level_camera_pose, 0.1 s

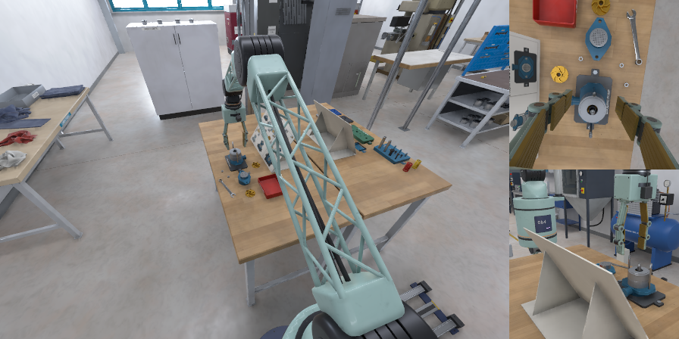R -113 681 998, 0 100 -2, -96 0 -29, 90. Camera 858, 0 66 75, 100 0 0
R472670500500600498404500471090

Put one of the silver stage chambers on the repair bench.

R469674508499600500406499467090
